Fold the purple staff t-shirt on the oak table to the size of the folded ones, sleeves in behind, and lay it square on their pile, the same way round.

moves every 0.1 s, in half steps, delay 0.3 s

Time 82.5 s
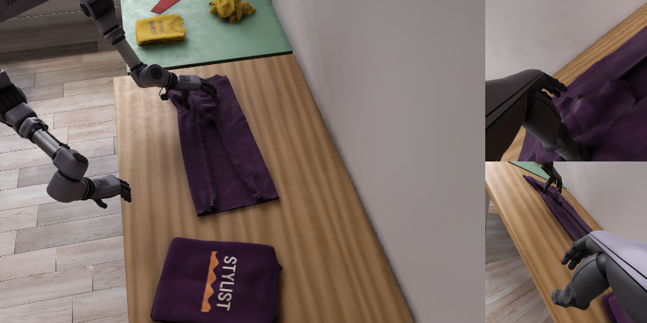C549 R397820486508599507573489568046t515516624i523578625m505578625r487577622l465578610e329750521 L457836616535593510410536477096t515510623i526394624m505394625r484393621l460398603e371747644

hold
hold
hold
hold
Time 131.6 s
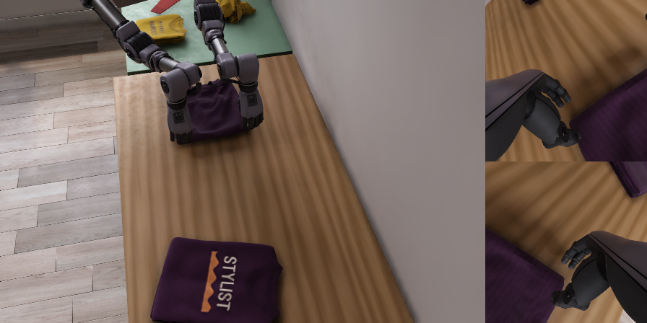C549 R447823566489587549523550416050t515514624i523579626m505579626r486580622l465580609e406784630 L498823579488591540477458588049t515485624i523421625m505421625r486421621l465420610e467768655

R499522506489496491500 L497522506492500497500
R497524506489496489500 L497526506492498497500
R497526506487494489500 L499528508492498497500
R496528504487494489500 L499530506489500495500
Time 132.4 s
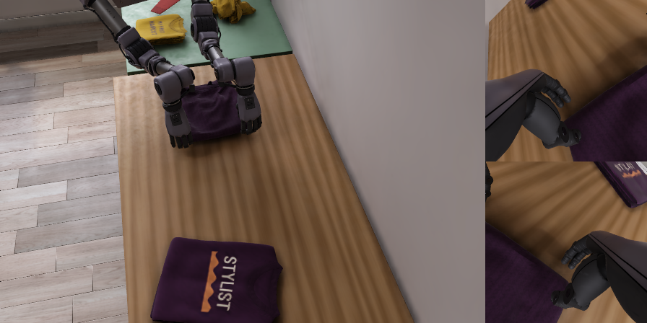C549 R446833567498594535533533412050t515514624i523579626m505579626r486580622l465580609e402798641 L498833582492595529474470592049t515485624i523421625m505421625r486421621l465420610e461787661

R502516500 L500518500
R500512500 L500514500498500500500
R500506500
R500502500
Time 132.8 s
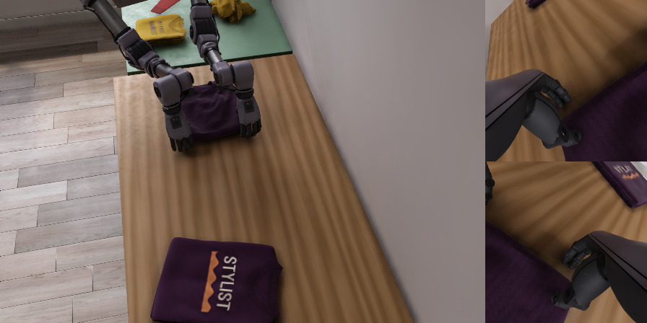C549 R447837567499595532534530411050t515514624i523579626m505579626r486580622l465580609e401801643 L497838582493596527474472592049t515485624i523421625m505421625r486421621l465420610e461790663

hold
hold
hold
hold
hold
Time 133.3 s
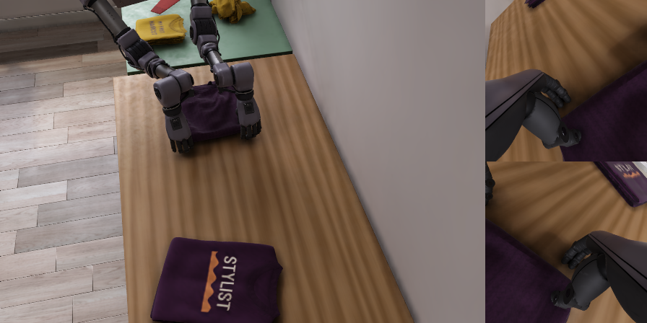C549 R447838567499595532534530411050t515514624i523579626m505579626r486580622l465580609e401801643 L498839581493596526474473593049t515485624i523421625m505421625r486421621l465420610e461790663

R500502500 L500502500
R500504502 L498504502
R500506502 L498506502
R500506502 L498506502
R500506502 L500508502
R498506504m500501500 Li500499500
Li500498500
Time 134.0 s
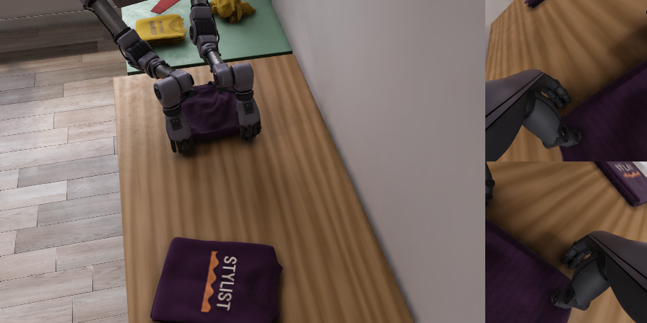C549 R447839567499595532534530411050t515514624i523579626m505578625r486580622l465580609e401801643 L497839581493596526474473593049t515485624i523422625m505421625r486421621l465420610e460791664

R498506504m500502500
Li500497501
Rm500502501 Li500496501
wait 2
Rm500503501 Li500495500
hold
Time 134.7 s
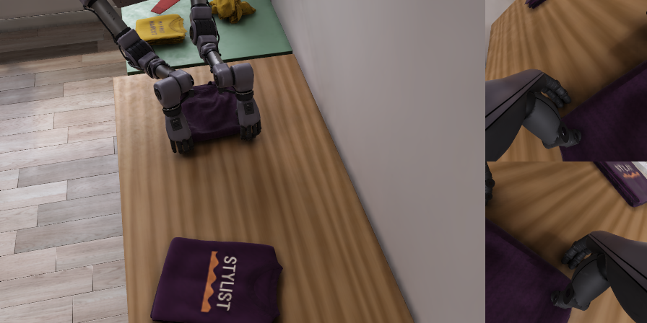C549 R447839567499595531534530411050t515514624i523579626m505579625r486580622l465580609e401802643 L498839581493596525474474593049t515486624i523422625m505421625r486421621l465420610e460791664

Li501494500
hold
R499506506t500503500i500497500m500498501r500497500l501496500 L499508506t500497500i500501500m500503500r500503500l500502500
R497508508t500505500i500495500m500496501r500495500l501495500 L499508508t500495500i500504500m500505500r500505500l501503500
R497508508i500495500l501495500 L497508510t500495500l501504500
R497508510t500504500i499495500m500495500r500495500l501495500 L497508512504500500500t500495500i500504500m500505500r500505500l501504500
R497506510504500502500t500504500i499494500m500495500r500495500l501495500 L495508511t500496500i500504500m500505500r500505500l501504500
R495506511t500504500i499494500m500496500r500495500l501495500 L497508510504500502500t500496500m500505500l501504500
R495506509504500502500t500504500i499494500m500496500r500495500l501495500 L497508510506500501500t500496500i500503501m500505500r500504500l501504500
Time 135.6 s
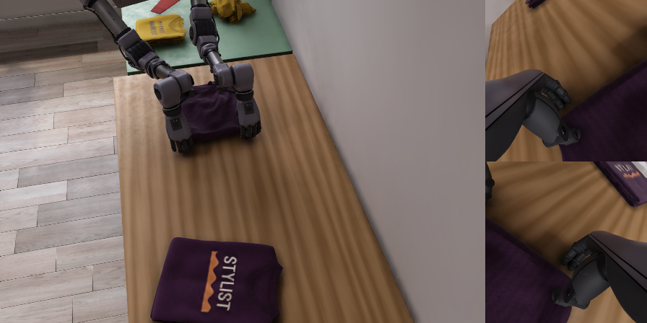C549 R447839568499595531534530411041t515518624i523575626m505574625r487575622l466575609e401802644 L497839582493596525474474593041t515481624i523425625m505426625r487425621l466424610e460792664

R497506508504500502500t500504500i499494500m500496501r500495500l501495500 L497506510506500501500t500496500i500503501m500505500r500504500l501504500
R497506508504500502500t500504500i499494500m500496501r500495500l501495500 L495508511t500496500i500503500m500505500r500504500l501504500
R495504509504500502500t500504500i499494500m500496501r500495500l501495500 L495508511506500501500t500495500i500505500m500505500r500504500l501505500
R495506509504500502500t500505500i499494500m500495500r500495500l501495500 L497508510t500495500i500505500m500505500r500504500l501505500
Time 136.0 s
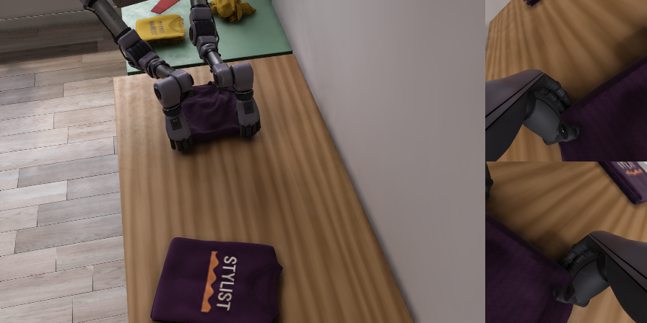C549 R446840569499594534534532411029t515523624i522567626m505568625r487569622l467568609e401802644 L497840583492596528474471592031t515477624i523430625m505432625r487431621l467429610e460792664

R497506508506500501500t500505500i499494500m500495500r500495500l501495500 L497506510506500501500t500495500m500505500r500504500l501506500
R497506508506500503500t500505500i499494500m500495500r500495500l501495500 L497506510506500501500t500495500i500504500m500505500r500504500l501506500
R497504508504500504500t500505500i499493500m500496501r500495500l501495500 L497506508506500501500t500495500i500504500m500505500r500504500l501506500
R497504506504500502500t499506500i499493500m500496501r500495500l501495500 L499506508506500501500t500494500i500504500m500505500r500504500l501506500
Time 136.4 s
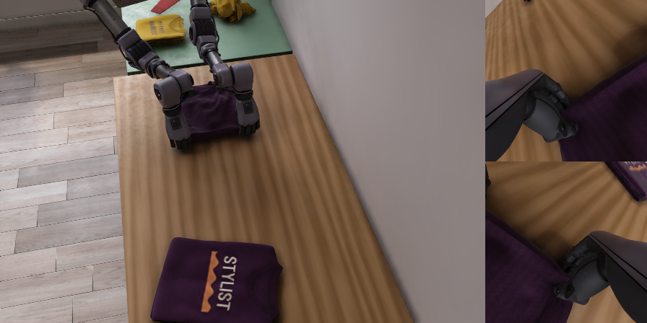C549 R445840570498593536533535412018t515527625i522560626m505561625r488563622l469562609e401802644 L497840584492595530474469591020t515472625i522436625m505438625r488436621l468435610e460791664

R497506506t499507500i499493499m500495500r500495500l501495500 L499506508504500502500t500494500i500504501m500505500r500504500l501506500
R496506504502500502500t500508499i499492498m500494500r500495500l501495500 L499506506t500493499i500504500m500506500r500504500l501506500
Rt500504499m500494500r500494500l501495500 Lt500492499i499505500m500506500r500505500l501507499
R498504504502500500500i500496499m500494500r501494500l501495500 L499508506t500493499i499507499m500507499r500505500l501507499
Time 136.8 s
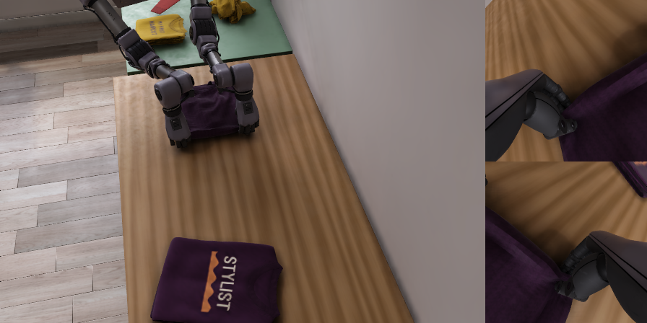C549 R445840571496592539533538414009t515531625i521554627m505556626r488557622l470556609e401802644 L496840586491594534474465590011t515468625i522440625m505443626r488441621l470442610e460790663

R498504504t500509498i500496499m500498499r501494500 Lt500496499m500508499r500505500
Rt501519495i499492497m500497497 Li499507499m500503498r500505500
R498504504t502527491i499488495m500495496 Li499507499r500505500
Rt503529490i499486494 Lr500505500
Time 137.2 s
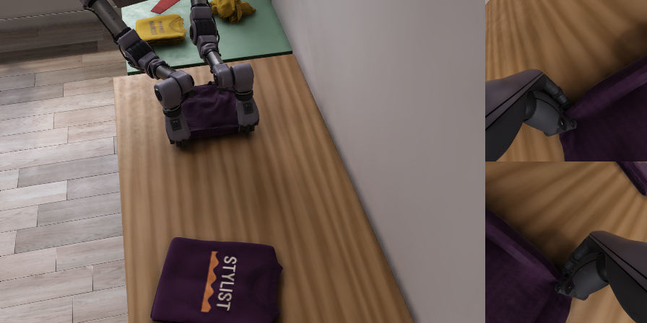C549 R445841572496591540533539414007t515529626i521551626m505551626r489550622l471550610e401801643 L496840586490594534474465590007t515467626i521444626m505447627r489446622l471450609e460791664

Rm500494497r500499499 Lt501490498i500504499m500504499
L498506504502500500500t502481495i499507497m500506498
Lt503473491i499511495m500508497
R500504502 Lt503471489i499514494m500509496
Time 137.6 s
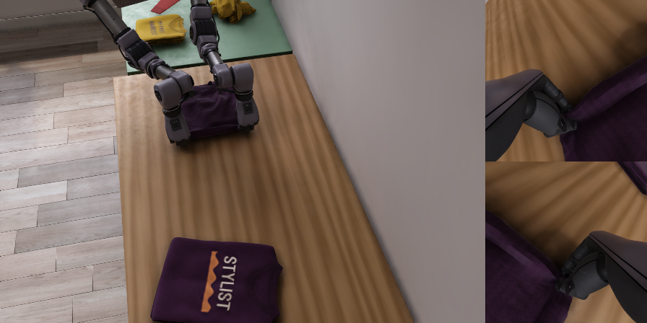C549 R445841572496591540533539414004t515532625i521551626m505551625r489548623l472549609e401802643 L496840586490594534474465590007t514469626i521448626m505448626r489452622l472452609e460791664

Li499514494
L500506504
hold
hold
R500500500498500500500 L500502502
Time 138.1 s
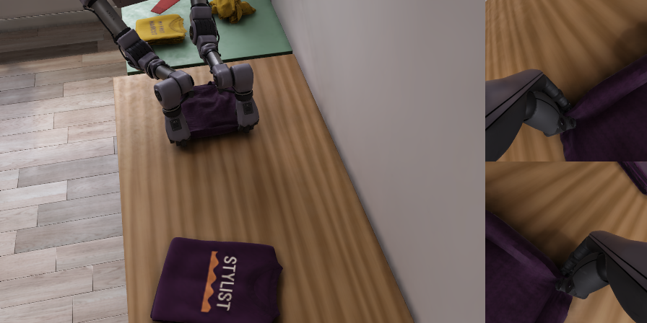C549 R445841572496591540533539414004t515533625i521551626m505552625r489549622l472549609e401801643 L496840586491593534474464590003t514466625i521447626m505448626r489452622l472452609e460790663

R502494496496500500500 L502498498
R503486490494500499500 L503490492498500500500
R504478483494500497500 L505480485496500500500
R504472480492500497500 L506474479496500500500
R506466477490500497500 L506468475496500498500
R508462477490500497500 L508462475496500498500
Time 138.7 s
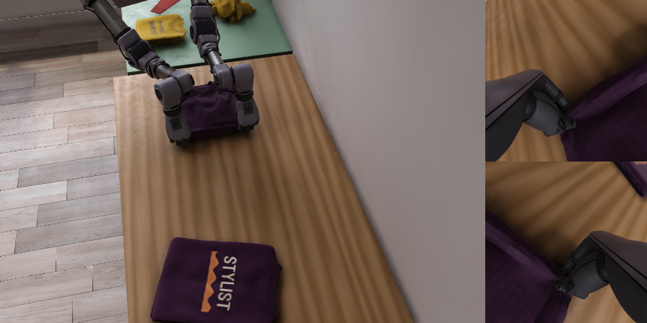C549 R445839570497593538533537413004t515533625i521552626m505552626r489549622l472549609e401801643 L496839585490594534474465590003t514465625i521447626m505448627r489452622l472452609e461788662

R508460475489502495500 L508460475494500499500
R508458475489502495500 L510458475494500499500
R506458475487500495500 L508458475494500499500
R506458477487500495500 L508458477
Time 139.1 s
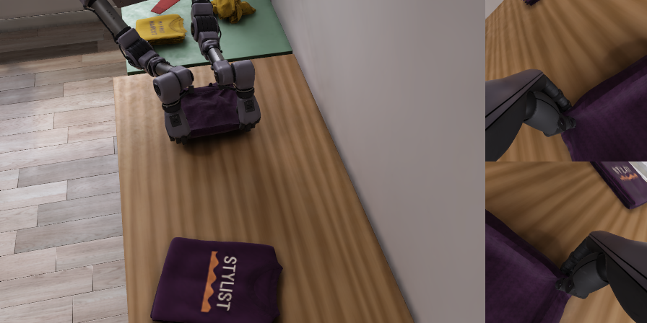C549 R447831565499595531533530411004t515533625i521552626m505552626r489549622l472549609e402798641 L498832580491595531474468591003t514465625i521447626m505448627r489452622l472452609e463782659

R506460479489502495500 L506460481496500500500
R506462483490502497500 L506462483494500501500
R505468485490500497500 L505468485496500498500
R505474489492500497500 L505474489496500498500
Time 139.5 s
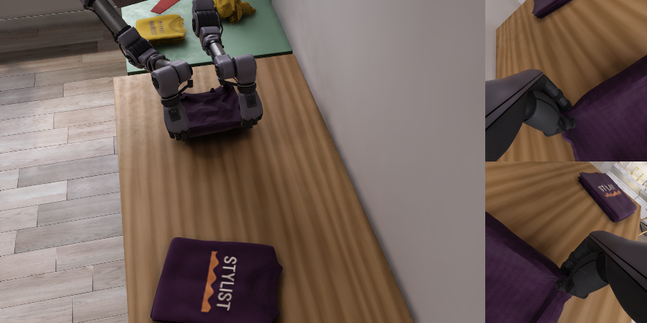C549 R448822560503597523534520408004t515534625i521552626m505552626r489549622l472549609e403796639 L499823574492596527474471592003t514465625i521447626m505448627r489452622l472452609e465774656

R501480492 L503482492
R502488496498500498500 L502488496
hold
hold
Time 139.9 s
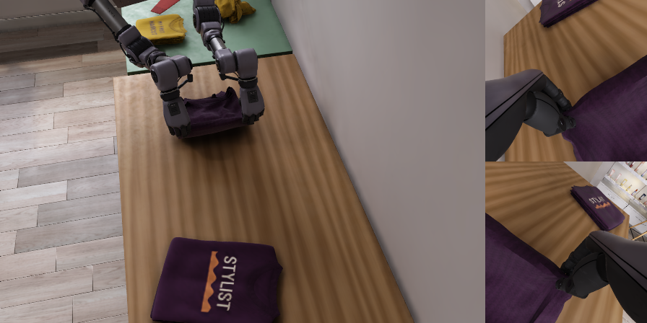C549 R449816557505599516534514407004t515534625i521552626m505552626r489549622l472549609e404794638 L500816571492597524474475593003t514465625i521447626m505448627r489452622l472452609e466770655

L500500500
hold
hold
hold
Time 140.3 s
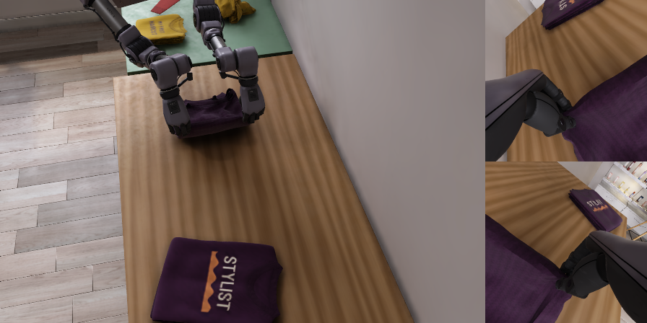C549 R450815556506599515534513407004t515534625i521552626m505552626r489549622l472549609e404794638 L500815571492597524474475593003t514465625i521447626m505448627r489452622l472452609e466770655

hold
R500498498 L500498498
R500490496498500500500 L501490494498498500500
R499482492496500498500 L501480490
R503474490492500497500m500492496 L503472490496498498500
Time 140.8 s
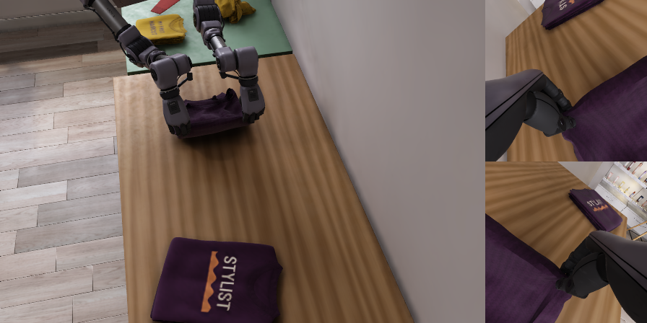C549 R450815556505599516534513407004t515534625i521552626m505552626r489549622l472549609e404794638 L501815571492597524474475593003t514465625i521447626m505448627r489452622l472452609e466770655

R505466487490502497500 L505464489
R505458487490500497500 L505460489496500498500
R507450485487500495500 L507450485494500499500
R507448485485500493500 L507446485494498499500
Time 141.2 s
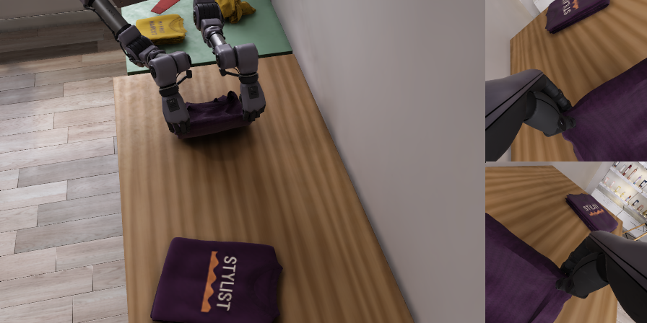C549 R450809554507599510533508406004t515534625i521552626m505552626r489549622l472549609e405793637 L501809569492597521473477593003t514465625i521447626m505448627r489452622l472452609e466766654

R507448485485500493500 L507446487494498499500
R507446487485500493500 L507448489494498499500
R507446487485498493500 L507446489494498499500
R507446487485498493500 L507446489494500499500
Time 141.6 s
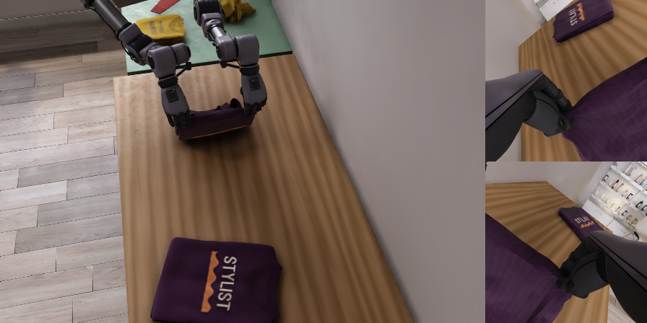C549 R451798551511599500534497406003t515534625i521553626m505553626r489549622l472549609e406790637 L502798566493598517472482594003t514465625i521447626m505448627r489452622l472452609e467760653

R507448487485498493500 L507446489494500499500
R507448489483498494500 L507448491494498501500
R509448489483498494500 L507448491494496501500
R509448487483498494500 L507448491494496499500
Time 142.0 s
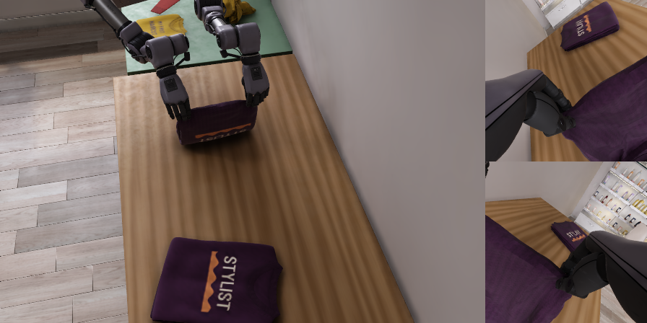C549 R453787547516598490534485407003t515534625i521553626m505553626r489549622l472549609e408787636 L504787563494599512471487595003t514465625i521447626m505448627r489452622l472452609e468753652

R509450485481498492500t502525490 L507448491
R511452487481496492500i499483493 L509450493496496498500
R515456486481494494500 L512452497496494498500
R517456484481492492500 L512456501496490500500
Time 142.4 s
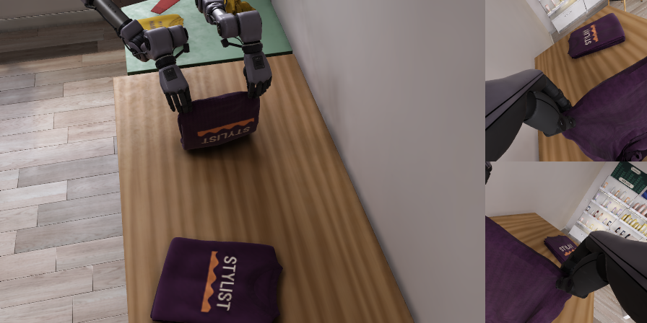C549 R455775544521595477535471411003t515535625i521553626m505553626r489549622l472549609e409785635 L505775561494599508468490594003t514465625i521447626m505448627r489452622l472452609e469743652

R519460484481488492500 L512456503496488500500
R520462482483486492500 L513462507498486498500
R522466482483484492500 L513464509498484498500
R524466481483484492500 L511466509498482500500
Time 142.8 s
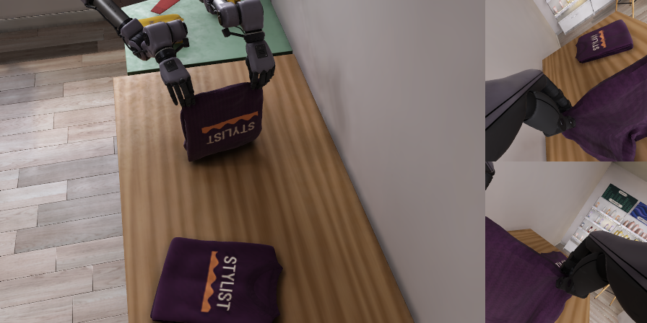C549 R459766541528590466538457418003t516535625i521554627m505553626r489549622l472549609e410783634 L508766561494600505462493592003t514465625i521447626m505448627r489452622l472452609e470736652

R526468481485484491500 L511466511498482500500
R526472481487482491500 L511468511498482498500
R524474483487482491500 L509472511498482498500
R524474483487482489500 L507474511498482500500
